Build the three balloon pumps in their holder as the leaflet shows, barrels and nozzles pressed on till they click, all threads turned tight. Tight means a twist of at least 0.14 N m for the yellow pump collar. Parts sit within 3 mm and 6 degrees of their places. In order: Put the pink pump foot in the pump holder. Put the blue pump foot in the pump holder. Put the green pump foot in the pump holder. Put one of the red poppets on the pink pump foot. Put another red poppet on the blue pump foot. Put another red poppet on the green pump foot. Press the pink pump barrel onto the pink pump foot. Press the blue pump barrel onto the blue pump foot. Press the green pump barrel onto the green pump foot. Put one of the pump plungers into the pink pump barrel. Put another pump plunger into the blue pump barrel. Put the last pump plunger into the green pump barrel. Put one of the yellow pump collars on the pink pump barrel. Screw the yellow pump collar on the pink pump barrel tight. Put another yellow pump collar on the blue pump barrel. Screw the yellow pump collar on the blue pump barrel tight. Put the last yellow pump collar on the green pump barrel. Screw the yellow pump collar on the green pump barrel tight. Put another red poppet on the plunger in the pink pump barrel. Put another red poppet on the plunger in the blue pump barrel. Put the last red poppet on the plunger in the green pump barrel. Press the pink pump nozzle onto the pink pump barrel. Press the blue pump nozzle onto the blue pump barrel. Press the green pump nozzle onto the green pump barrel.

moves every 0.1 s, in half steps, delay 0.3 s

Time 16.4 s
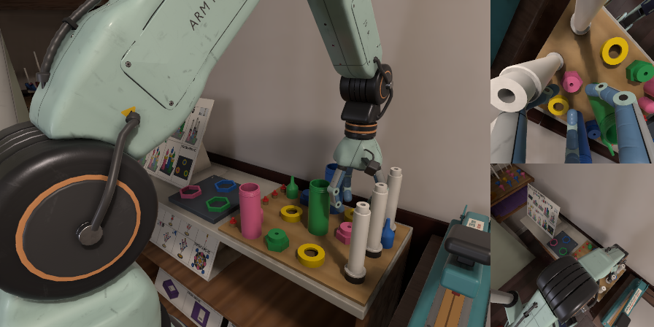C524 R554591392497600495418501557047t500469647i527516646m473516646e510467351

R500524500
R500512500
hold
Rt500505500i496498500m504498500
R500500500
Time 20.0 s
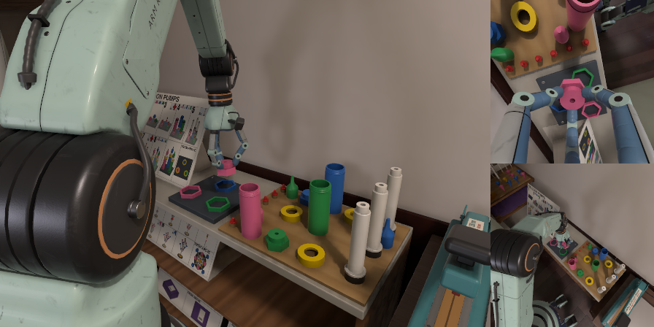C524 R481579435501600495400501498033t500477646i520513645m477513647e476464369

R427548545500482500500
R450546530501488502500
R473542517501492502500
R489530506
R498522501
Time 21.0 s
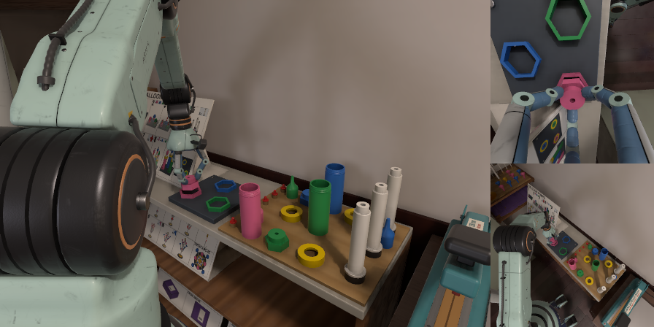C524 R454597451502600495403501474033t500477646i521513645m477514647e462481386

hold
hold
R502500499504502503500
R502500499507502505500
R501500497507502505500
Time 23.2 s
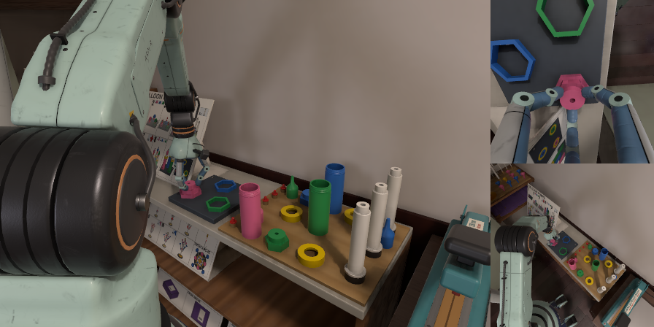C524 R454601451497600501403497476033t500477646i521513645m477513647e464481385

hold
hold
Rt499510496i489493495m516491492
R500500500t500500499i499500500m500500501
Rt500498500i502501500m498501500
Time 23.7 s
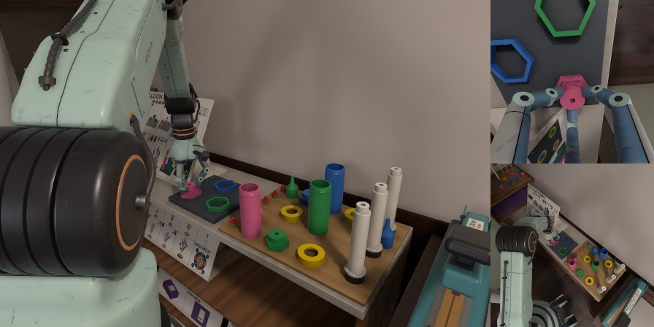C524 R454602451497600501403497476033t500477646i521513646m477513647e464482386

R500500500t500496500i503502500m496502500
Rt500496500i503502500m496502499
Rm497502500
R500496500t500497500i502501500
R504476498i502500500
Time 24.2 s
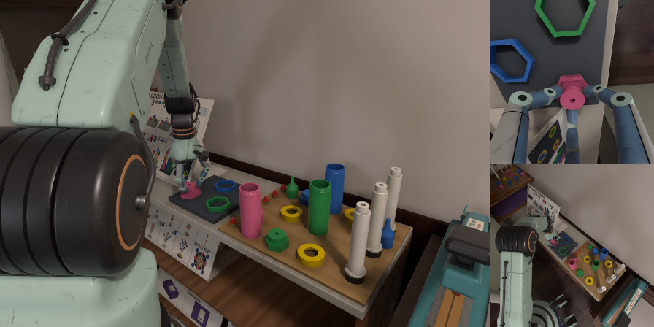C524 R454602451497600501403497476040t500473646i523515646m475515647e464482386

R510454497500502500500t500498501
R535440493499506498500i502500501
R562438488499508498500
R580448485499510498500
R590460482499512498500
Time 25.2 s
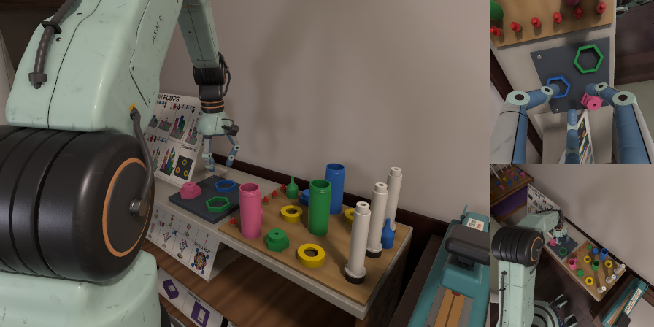C524 R482583445499600500401499490047t500469647i527516647m473516647e477470375

R601488481498514496500
R598488480496514497500
R598490480496514497500
R600492479498512496500
R598496480498512496500
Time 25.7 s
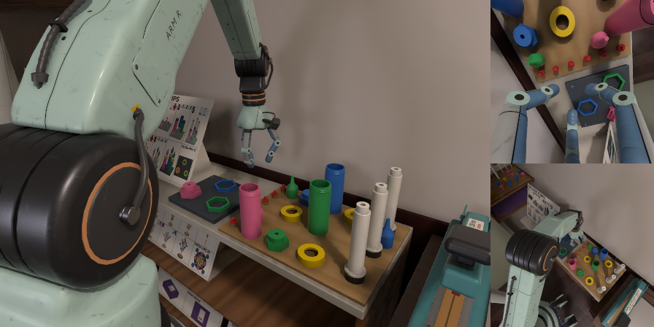C524 R510579439501600498400501503047t500469647i527516647m473516647e488470371

R592502481499512498500
R581506482499512498500
R557514488499508498500
R533522494499504498500
R512522498
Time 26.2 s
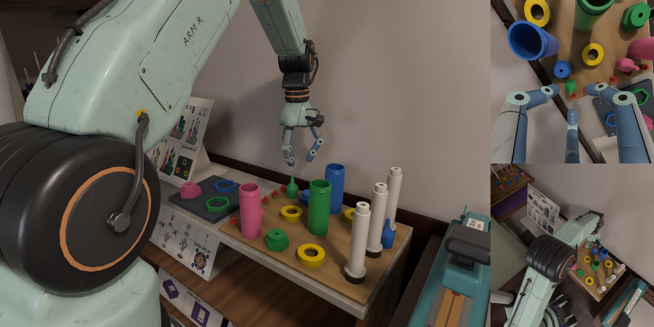C524 R536579434502600496401503514047t500469647i527516647m473516647e499474369

R502516499
R500510500
R500506500
R500504500
hold
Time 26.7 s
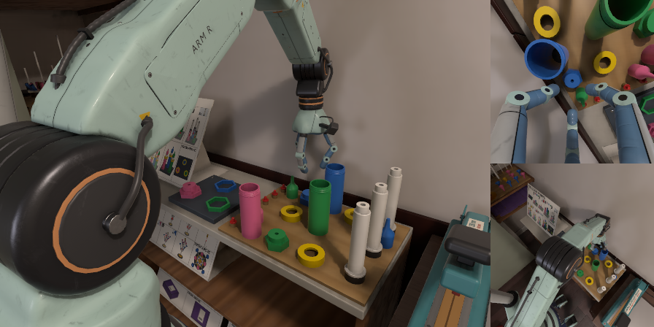C524 R540583433503600496401503516047t500469647i527516647m473516647e502477370

hold
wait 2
R497524499
R497548499
R498562501
R501564502
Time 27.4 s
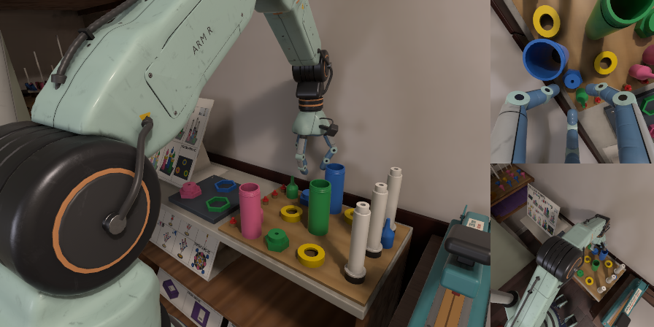C524 R540584433503600496401503516047t500469647i527516647m473516647e502478371

R500558500
R500546500
R500530500
R500514500
hold
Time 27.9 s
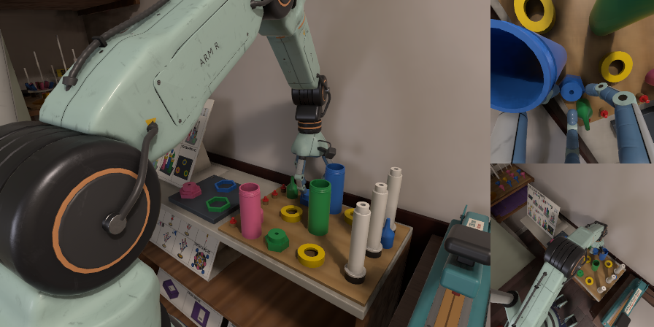C524 R540599433503600496401503516047t500469647i527516647m473516647e505485375

Rt500506500i495497500m505497500
R500502500
Rt500506500i495497500m505497500
Rt500505500i495497500m505497500
Rt500505498i494496497m506496497
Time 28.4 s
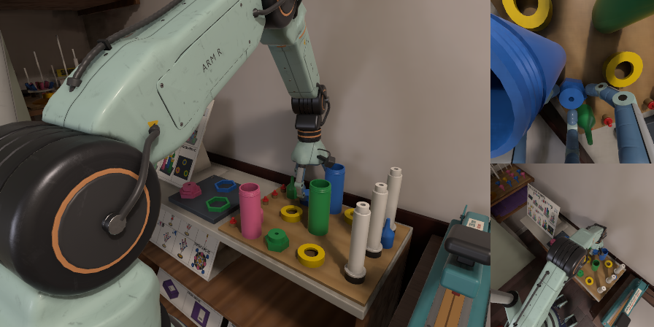C524 R540604433503600496401503516042t500472647i525515647m475515647e505488376

Rt500513495i484491492m517490492
Rt500519490i475486485m525485485
R500498500t500519491m526485485
R500480500t500519490i475486486m527484483
R500456500t500519491m528483483
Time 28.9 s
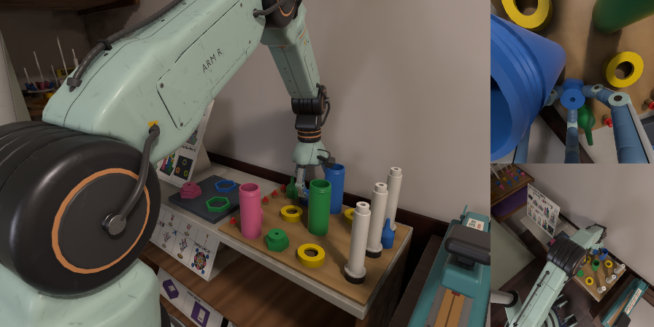C524 R540604433503600496401503516034t500476646i522512646m477513647e505488376

R500428500
R496410502499502498500i475486486m526485484
R483416507499504498500
R466438513498506501500
R439470525498512501500
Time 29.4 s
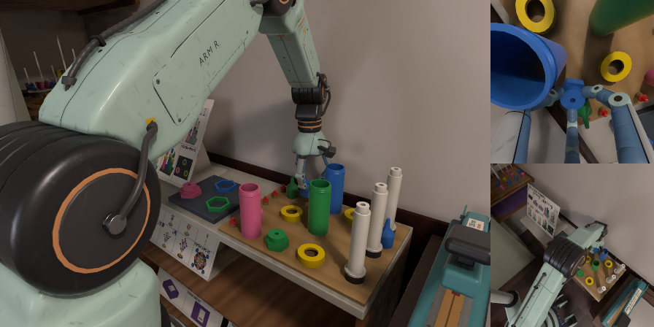C524 R540592433503600496401504516032t500477646i521512646m479512646e503480372

R413496536500518500500
R401512540500520500500
R400514541500520500500
R403514539501518502500
R403516539501518502500
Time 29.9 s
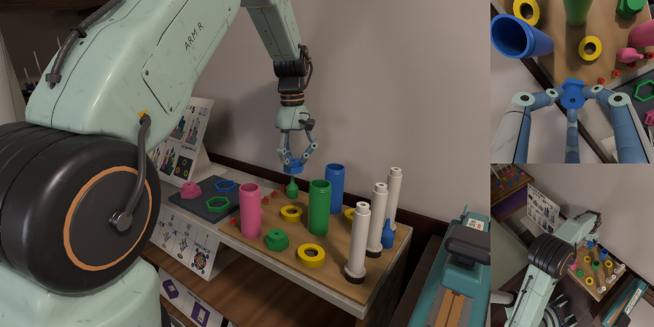C524 R524582440503600496404504527032t500477646i521512646m479512646e493475374

R403518539500520500500
R401522540500520500500
R408526539501518502500
R420532533501516502500
R442532523501510502500
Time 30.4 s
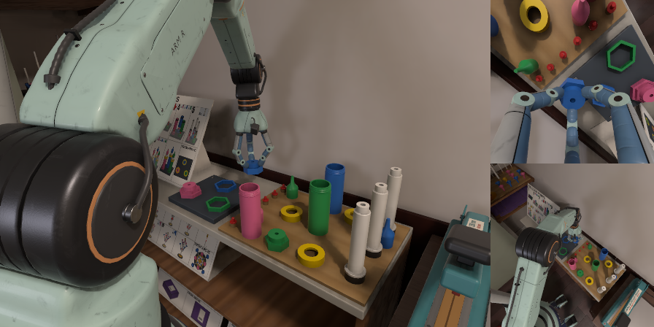C524 R497586451503600495411504545032t500477646i521512646m479512646e481479381

R465530516501506502500
R483524507
R496520500
R500512500
R501508502
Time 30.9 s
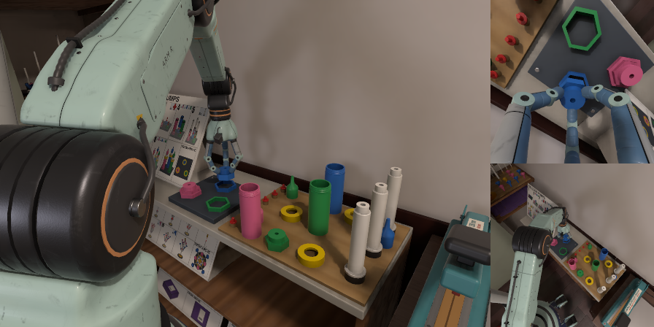C524 R481594457501600495416504554032t500477646i521513646m479512646e475486387

hold
Rm527486484
hold
hold
hold
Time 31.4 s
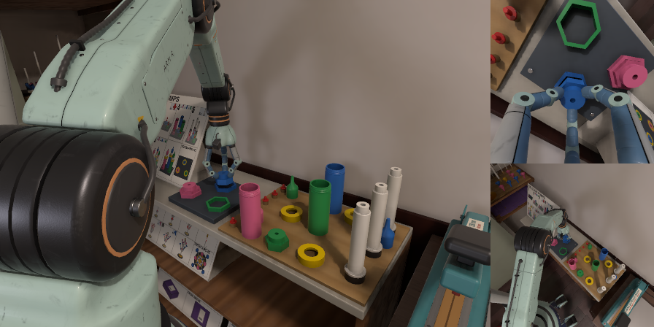C524 R480597458501600495416503554032t500477646i521513646m479512646e475487388

R501500497503500501500
R503500496506498499500
R504500498509496500500
R502500499507496501500
R502500499504498500500
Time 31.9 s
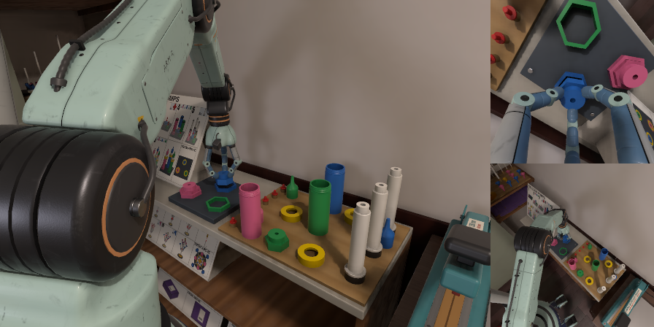C524 R480597457501600497416502554032t500477646i521512646m479513646e475486387

hold
hold
hold
hold
R498506501500502500500
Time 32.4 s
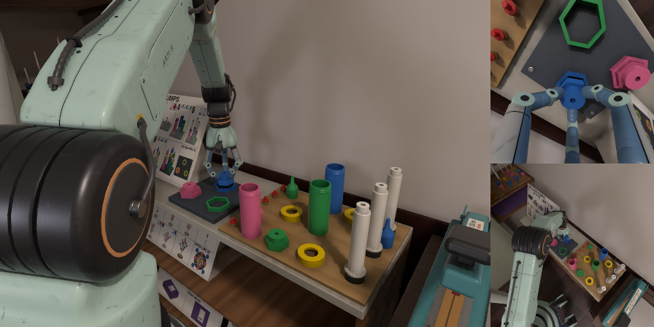C524 R481597457501600501415500552032t500477646i521512646m479513646e476484386

R498512501501502502500
R500512500
R500510500
R500510500
R500510500
R500510500
R500508500
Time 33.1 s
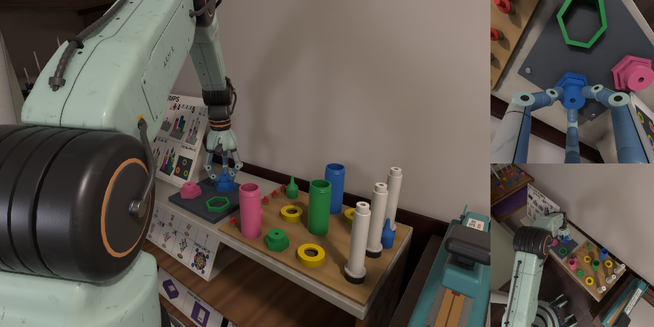C524 R480600457500600502415499553032t500477646i521512646m479513646e476486387

R500506500
R500504500
hold
hold
Rt500510496i487492494m514493493
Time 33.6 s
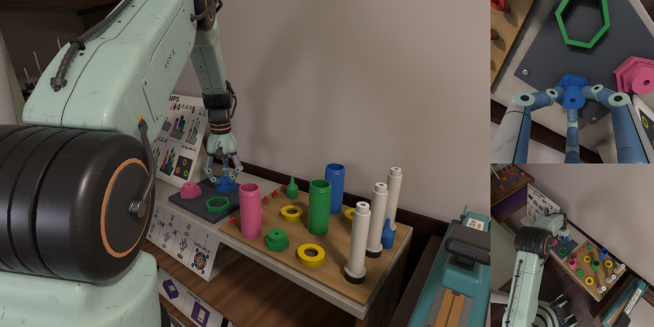C524 R480602457500600502415499553032t500477646i521512646m479513646e476487387

R500498500t500501500i499500500m501500500
Rt500498500i502501500m498501500
Rt500496500i503502500m497502500
Rt500494500i504502500m496502500
Rt500494500i504502500m496502500
Rm497501500
R499496498
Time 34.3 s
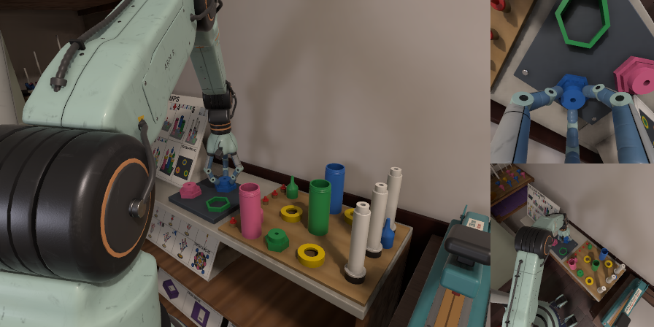C524 R480602457500600502415499553037t500475646i523514646m476514647e476487387

R501476497
R503452494
R513432473500498500500
R521422450500496500500
R532432431498492501500
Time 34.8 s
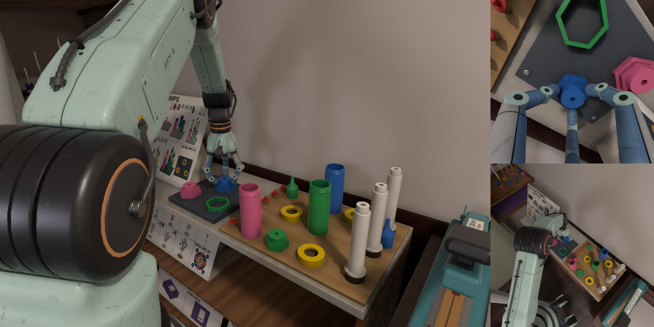C524 R480600457500600502415499553047t500469646i527516646m473516647e476485386

R539446419497492499500
R542460412497492499500
R542468408498490501500
R543474405498490501500
R545478404497490499500
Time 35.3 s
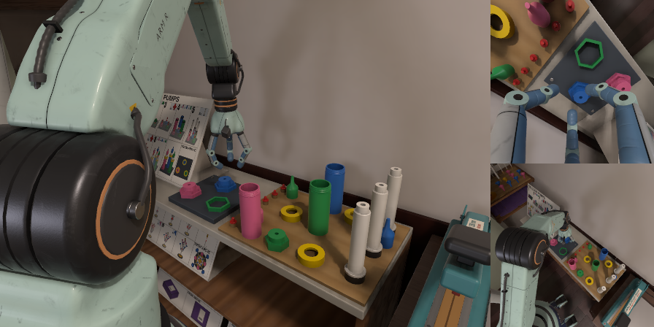C524 R488581441500600502412499548047t500469646i527516646m473516647e480464368

R545482404497490499500
R544484407497490499500
R545488404497490499500
R545496404497490499500
R541516411497490499500
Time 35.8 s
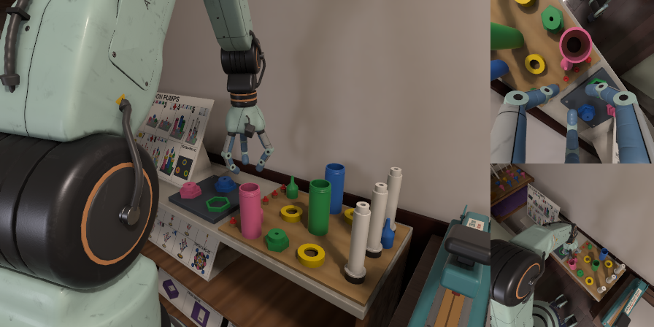C524 R499575417500600502409499541047t500469646i527516646m473516647e483454353

R536540422498492501500
R525566449
R515580472497498499500
R506568490
R501548497
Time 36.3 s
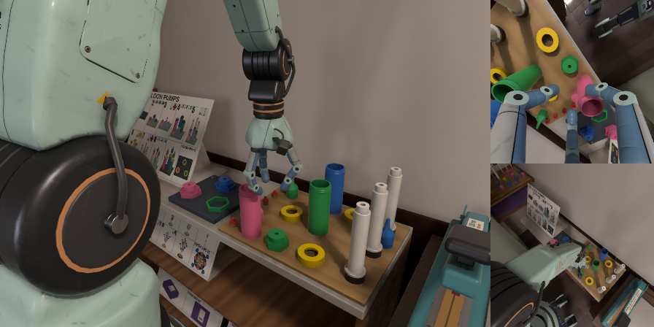C524 R511577392500600501405499532047t500469646i527516646m473516647e486449341

R499530498
R500520500
R500512500
R500508500
hold
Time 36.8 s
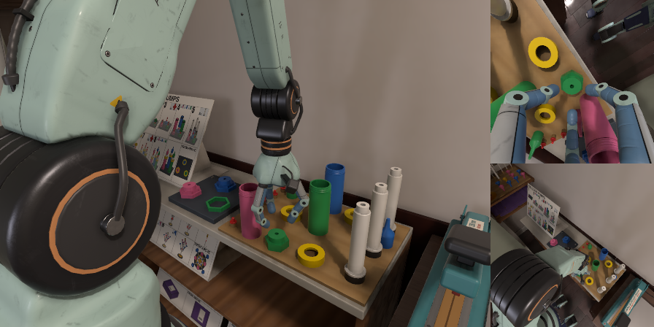C524 R513594389500600500405500531047t500469646i527516646m473516646e493456351

hold
hold
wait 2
R500522500500498500500
R500542500
R501540502
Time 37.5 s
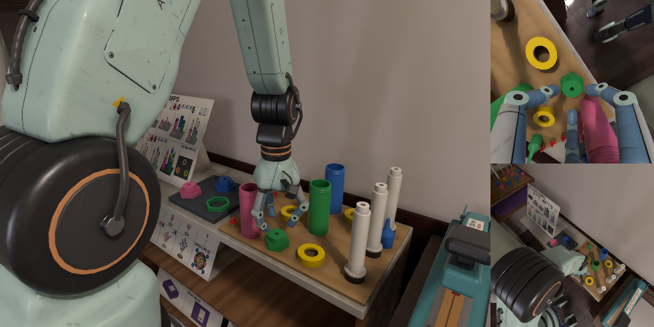C524 R513595389500600500405500531047t500469646i527516646m473516646e493456351

R499526503
R500512500
R500504500t500504500i496497500m504498500
R500502500t500509500i492495500
Ri496498500m504498500
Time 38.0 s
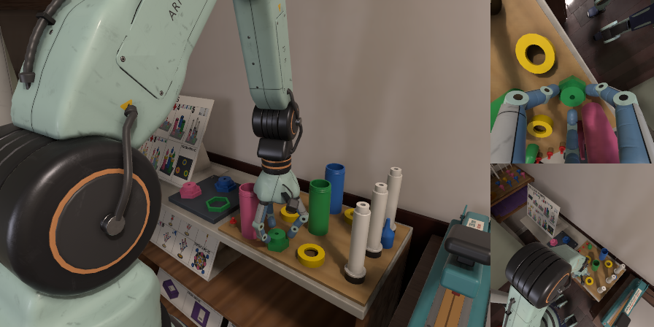C524 R512603389500600500405500530047t500469646i527516646m473516646e497462357

Rt500504500i496498500m504498500
Ri496497498m505497498
Rt500510496i485491493m515491493
Rt500514494i480488490m519488490
R500498500t500515494i481490491
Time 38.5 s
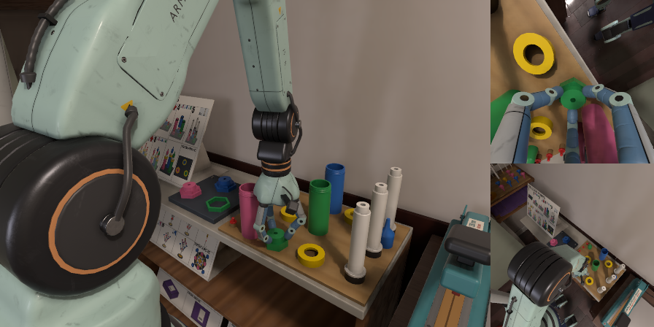C524 R513604389500600500405500530037t500476646i523513647m476514647e497462357

R500482500t500514494m518491492
R500458500i483490492
R499432498i484489492
R500412500
R499400503t500515493i482488490m520490491
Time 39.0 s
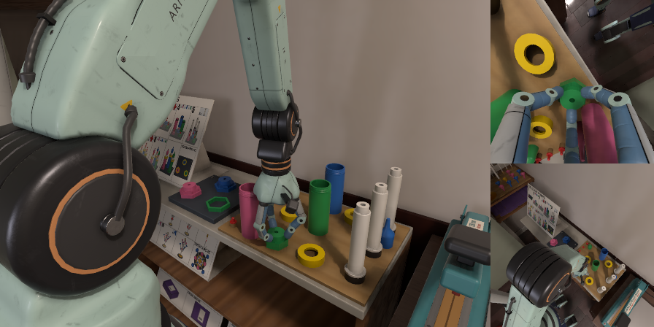C524 R513602389500600500405500530033t500476646i520512646m477512646e496461356

R495398507t500517492i479487488m522489489
R481412524500498500500t500519491i477486487m524487488
R464428544500496500500t500520490i476485485m525486486
R448460561498496501500
R437486574498496501500
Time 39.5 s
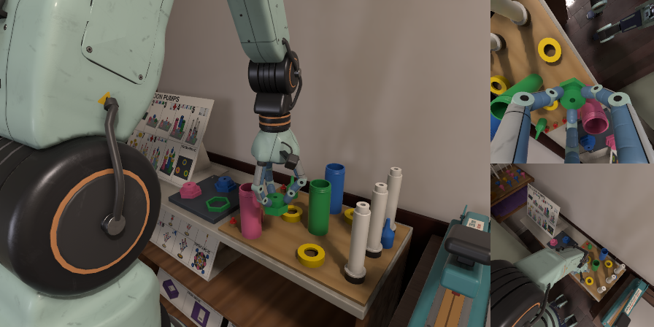C524 R512576390500600501405500530033t500477646i520512646m478513646e484447338

R433508580501494502500
R433518580501494502500
R434528577501494502500
R435536575501494502500
R440548570501494502500
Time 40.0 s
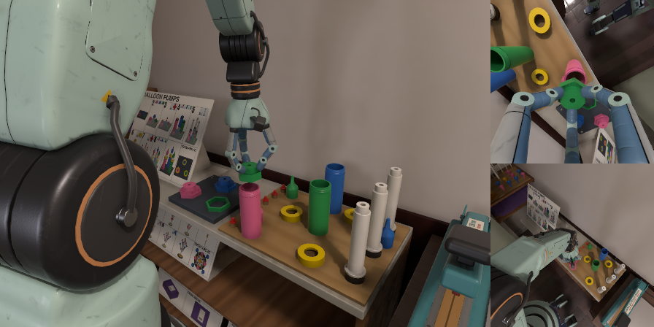C524 R498569406501600500404501526032t500477645i520512646m478513646e480448344

R447560564
R458572549503496501500
R471578535
R485564519
R495546507
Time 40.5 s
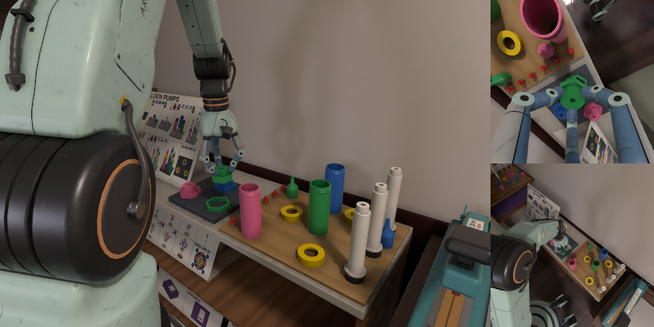C524 R479582427500600500402500521032t500477645i520512646m478513646e475461366

R498530501
R500520500t500514494i483488491m519491492
R500512500t500513494m518492492
R500506500
R500504500i483489491m518491492
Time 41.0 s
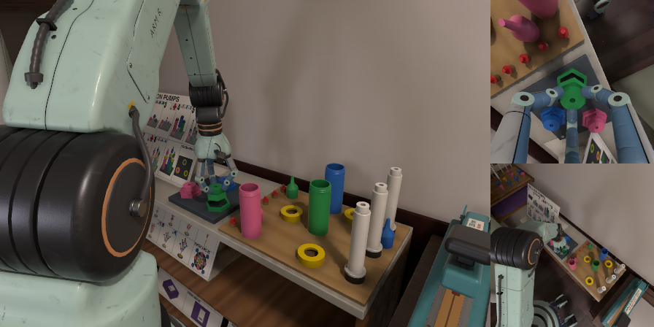C524 R476595431500600500402500520032t500477645i520512646m478513646e475467373

hold
hold
hold
hold
R501506497499490498500
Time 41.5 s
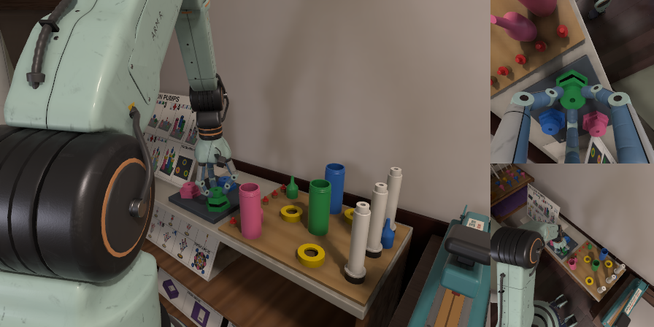C524 R476597431500600501402500520033t500477646i521512646m478513646e475468374

R503512496499482498500
R502512499
R502510499500496500500
R502508499
R500510500
R500510500
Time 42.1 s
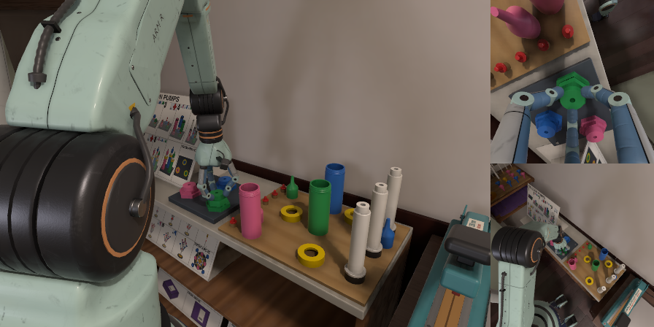C524 R476599431500600500401500512033t500477646i521512646m478513646e475469375

R500508500
R500506500
hold
R500502500
hold
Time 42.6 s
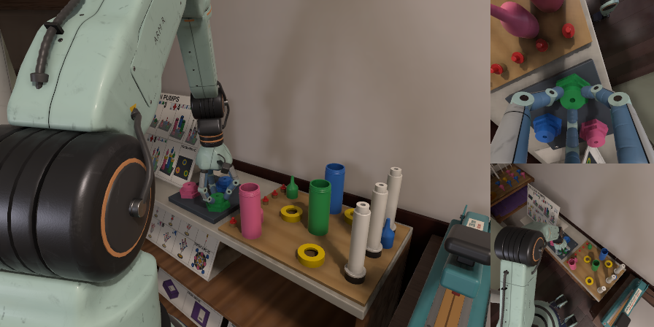C524 R477602430500600500401500512033t500477646i521512646m478513646e476471376

hold
R500500500t500510496i487492494m513492495
Rt500504499i495497499m505497499
R500498500t500499500i501500500m499501500
Rt500497500i503501500m498502500
Rt500496499i504502499m497502499
Rt500497500
Rt500497500i503502500m499501500
R500496500t500498501m499501501
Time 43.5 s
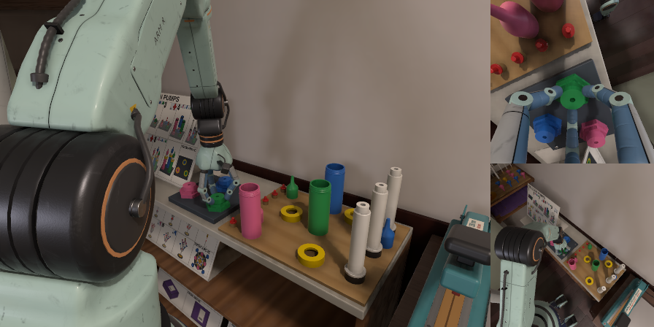C524 R477602430500600500401500512039t500473646i524513646m475515646e476471376

R500476500t500498501
R507454501t500498501i501501501
R533448503
R564456505t500506500i496498501m505497500
R587472506t500512500i490494500m510494500
